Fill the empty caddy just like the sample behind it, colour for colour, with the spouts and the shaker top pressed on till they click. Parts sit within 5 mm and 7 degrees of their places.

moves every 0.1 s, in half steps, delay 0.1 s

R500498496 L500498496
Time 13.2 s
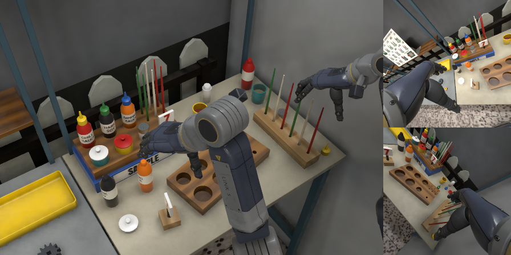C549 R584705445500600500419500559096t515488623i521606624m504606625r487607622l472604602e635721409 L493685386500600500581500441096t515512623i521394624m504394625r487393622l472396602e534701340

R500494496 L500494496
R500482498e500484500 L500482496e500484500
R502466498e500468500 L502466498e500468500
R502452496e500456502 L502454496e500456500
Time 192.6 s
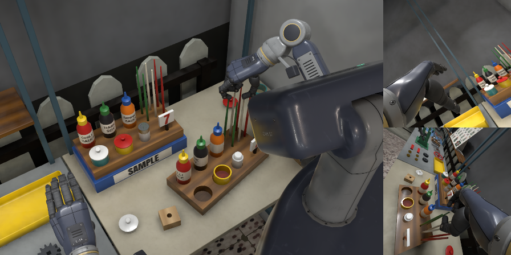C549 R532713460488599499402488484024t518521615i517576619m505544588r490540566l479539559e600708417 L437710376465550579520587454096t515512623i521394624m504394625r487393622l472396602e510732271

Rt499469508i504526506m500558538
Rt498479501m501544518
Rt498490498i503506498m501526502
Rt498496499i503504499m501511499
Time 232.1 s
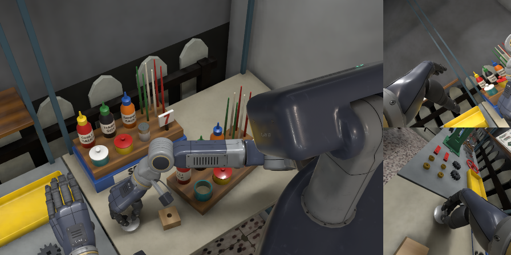C549 R458764397500600500409500460006t516533624i524555626m505552625r491540561l479539555e558717417 L437710376465550579520587454096t515512623i521394624m504394625r487393622l472396602e510732271

R541452510500494500500l500500498
R565452516500492500500t500512496i498493497r500501497l500501498
R583454519500488500500t500513496m500493497l500501498
R593454520500486498500t501515495i497491497m500492496r500501498e570496502
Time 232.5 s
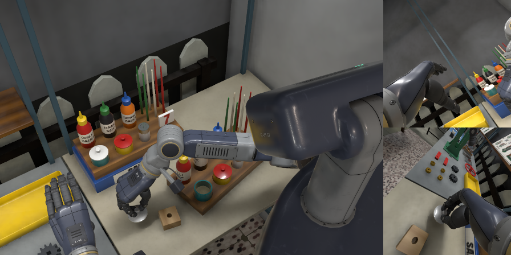C549 R469753400499600500411499455005t516533624i524555625m506552625r490541558l479540553e569717418 L437710376465550580520587454096t515512623i521394624m504394625r487393622l472396602e510732271

R597456520500488498500r499501499l500501499e572492500
R598460522500488498500t501515495r499501499l500501499
R598464524500488498500i498491496
R594476532500486498500
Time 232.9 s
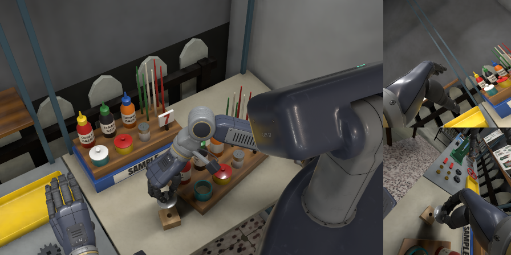C549 R489744405499600500415499447005t516533624i524555626m507552625r490542557l478541552e585716415 L437710376465550579520587454096t515512623i521394624m504394625r487393622l472396602e510732271

R589490541500486498500r500501499
R573506544500488498500
R555516541500488498500
R534522528
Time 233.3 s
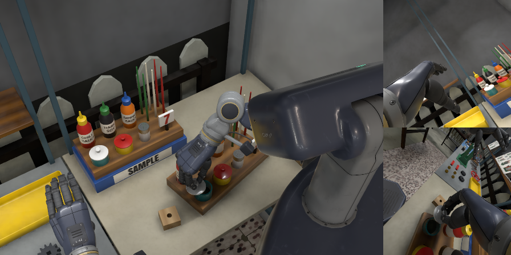C549 R506743413499600501420500440005t516533624i524555625m507552625r490542556l478541551e596715411 L437710376465550579520587454096t515512623i521394624m504394625r487393622l472396602e510732271

R517522513500496498500
R506514504
hold
hold
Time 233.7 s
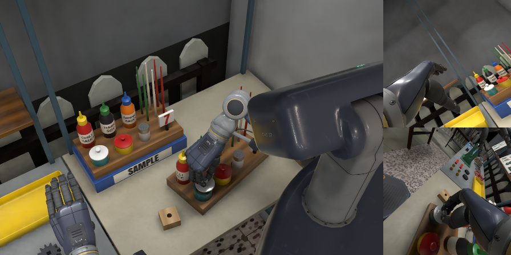C549 R510747417500600500422500437005t516533624i524555625m507552625r490543556l478541551e597715410 L437710376465550579520587454096t515512623i521394624m504394625r487393622l472396602e510732271

hold
hold
R498502496502500502500e504498500
R496504496504500506500
R498504498504500506500
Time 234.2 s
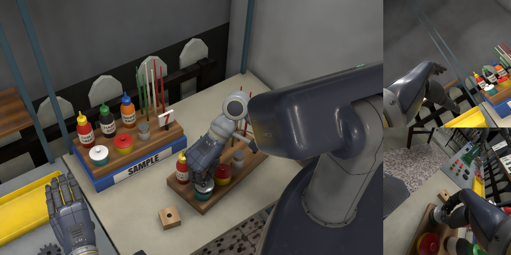C549 R509748416498600502422500437005t516533624i524555625m507552625r490543556l478541551e598715409 L437710376465550579520587454096t515512623i521394624m504394625r487393622l472396602e510732271

R498506498502500506500
R500510496502500504500
R500512498
R500512498
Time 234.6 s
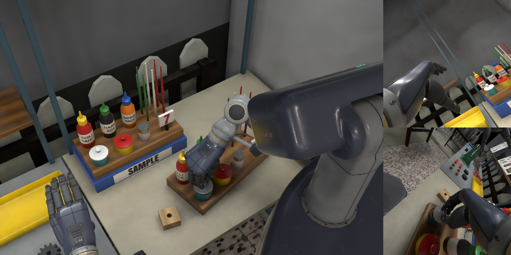C549 R509750416496600503422499437005t516533624i524555625m507552625r490543556l478541551e598716407 L437710376465550579520587454096t515512623i521394624m504394625r487393622l472396602e510732271

R502510498
R502504498
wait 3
Rt500512497i498493498m499494497
R500496498t500504499i499498499m500498499
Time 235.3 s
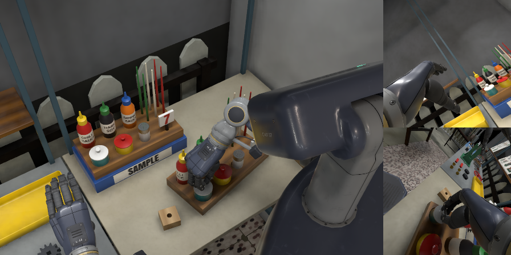C549 R509751416496600503422499437005t516533624i524555625m507552625r490543556l478541551e598717406 L437710376465550579520587454096t515512623i521394624m504394625r487393622l472396602e510732271

Rt500499500i500501500m500501500
R502492498t500498500i500502500m500502500
R502480498t500497500i500503500m500503500
R502468500t500496500i500504500m500504500
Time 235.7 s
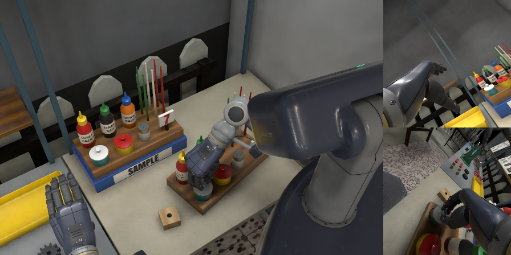C549 R509750416496600503422499437009t516531624i524557626m506553625r490543556l478541551e598716407 L437710376465550579520587454096t515512623i521394624m504394625r487393622l472396602e510732271

R504454506500506500500t500489499i500514499m500519499r500500503l500499502
R509440511498514500500t500484500i500519500m500523500r500499504l501498505
R513426519498520500500t499489500i500515500m500518500r500498507l500499504
R518416527498522498500t499495500r500499504e510468533
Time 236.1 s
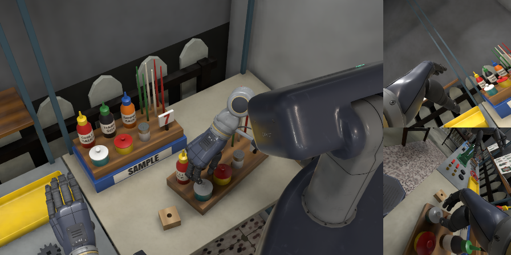C549 R510739418496600503418498443039t516519624i524573625m507573625r490542559l478540554e599713411 L437710376465550579520587454096t515512623i521394624m504394625r487393622l472396602e510732271

R520410533498524498500r500500504l500500502e512460539
R524410535498524498500r500500502
R526412536498524498500r500500502
R524412539498526498500r500500502l500500502
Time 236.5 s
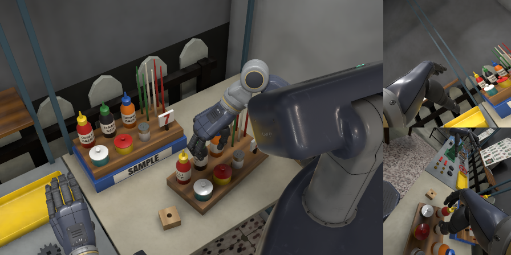C549 R515720426497600502409498459045t515516624i524576626m507577625r490541564l478540557e602705418 L437710376465550579520587454096t515512623i521394624m504394625r487393622l472396602e510732271

R525414543498526498500r500500502
R525418545498524498500e512444535
R521426543498524498500r500499501l501500501e512444531
R518434537498524498500
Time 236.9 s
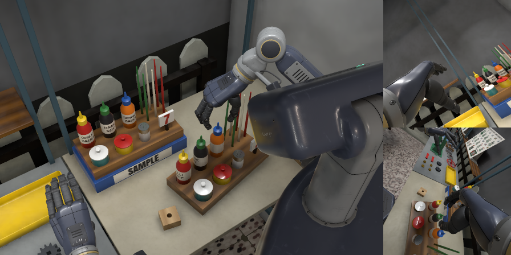C549 R520701436499600501403499476045t515516624i524576626m507577625r490541566l478540559e604693426 L437710376465550579520587454096t515512623i521394624m504394625r487393622l472396602e510732271

R514450525498520498500
R509466513500514498500l500499501
R504482504
R500492500
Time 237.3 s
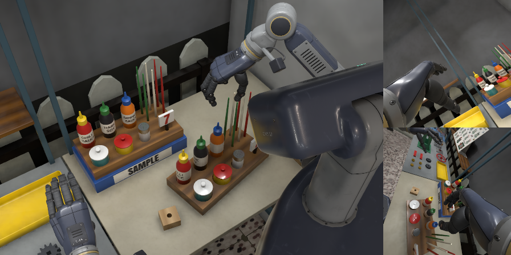C549 R522692441500600500401500490045t515516624i524576626m507577625r490540566l479539560e605688428 L437710376465550579520587454096t515512623i521394624m504394625r487393622l472396602e510732271

R500498498
hold
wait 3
R500498494
hold
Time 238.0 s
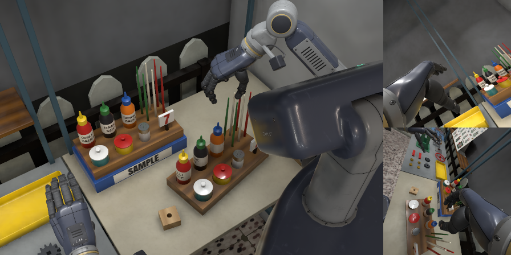C549 R522692441500600500401500489045t515516624i524576626m507577625r490540566l478539560e605688429 L437710376465550579520587454096t515512623i521394624m504394625r487393622l472396602e510732271

hold
hold
hold
hold
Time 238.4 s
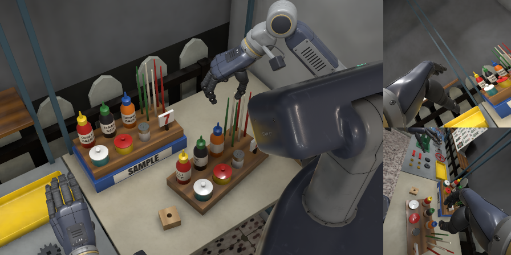C549 R522692441500600500401500489045t515516624i524576626m507577625r490540566l478539560e605688429 L437710376465550579520587454096t515512623i521394624m504394625r487393622l472396602e510732271

hold
hold
hold
hold
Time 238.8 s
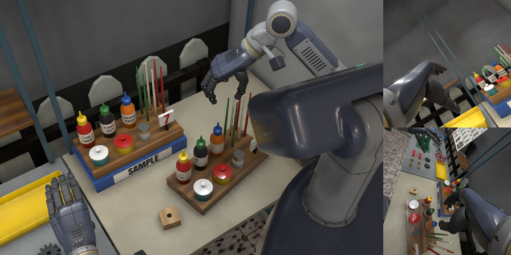C549 R522692441500600500401500489045t515516624i524576626m507577625r490540566l478539560e605688429 L437710376465550579520587454096t515512623i521394624m504394625r487393622l472396602e510732271

done
